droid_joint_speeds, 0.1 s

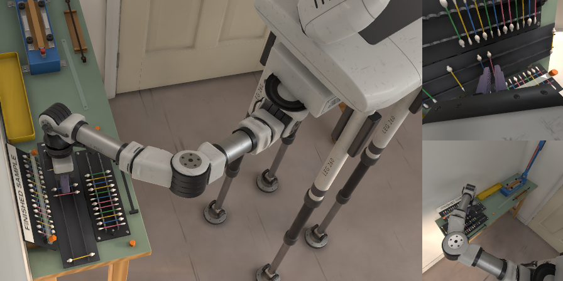R joints -12 102 100 83 90 96 133, 778 -215 843, 12 31 -94, 36 87 33, 10. Torso joints 548. Camera 1195 551 2441, -44 -34 -83, -77 62 15

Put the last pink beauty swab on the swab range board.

[-0.02, -0.04, 0.04, 0.02, 0.04, -0.05, -0.01, 0.90, -0.001]
